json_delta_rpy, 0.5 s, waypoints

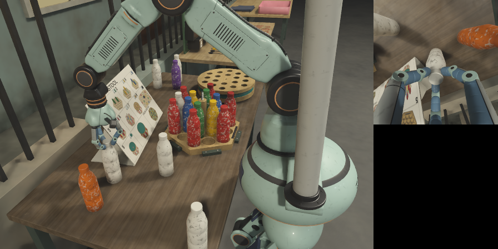R 538 90 172, 0 0 -100, 86 51 0, 24, tips 0 -20 145, 18 10 145, -18 10 145. Base. Camera 2 716 724, 30 -79 -54, -94 -33 -4

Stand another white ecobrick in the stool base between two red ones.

{"arm": {"position": {"x": -0.6, "y": -2.1, "z": 25.0}, "rotation": {"roll": 0.0, "pitch": 0.0, "yaw": 0.5}, "grip": 0.06, "thumb": {"thumb_x": 0.0, "thumb_y": 12.5, "thumb_z": -6.2}, "index": {"index_x": -17.4, "index_y": -9.1, "index_z": -9.2}, "middle": {"middle_x": 17.7, "middle_y": -10.1, "middle_z": -10.1}}, "base": {"forward": 0.0, "left": -0.1, "turn_left": 0.0}}
